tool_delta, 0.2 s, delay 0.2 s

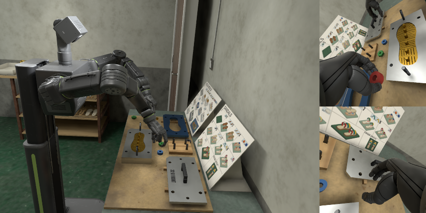R 29 583 1015, -3 100 0, 86 2 -51, 38, tips 12 14 104, 20 65 106, 5 65 105, -8 34 55, -18 33 50. L -32 567 1334, 0 100 1, -63 -1 78, 22, tips 12 -22 104, 20 -56 105, 5 -56 105, -9 -36 47, -18 -35 43. Base. Camera 714, 2 36 93, 100 -6 0

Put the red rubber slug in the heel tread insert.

R499508502500501499501t500500500i500500500m500500500r500500500l500500500 L586466542501501471485t502481494i499509498m500510497r500500500l500500500 B500500500
